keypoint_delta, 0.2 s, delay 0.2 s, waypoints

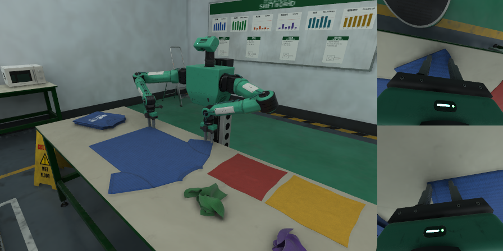R -289 640 1585, 0 100 1, 71 1 -70, 43. L 140 636 1326, 5 100 4, 72 0 -70, 43. Base. Camera 1459, 0 37 93, 100 0 0

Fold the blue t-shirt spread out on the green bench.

R502504499500500498500500498 L500504500499501500499501500 B500500500
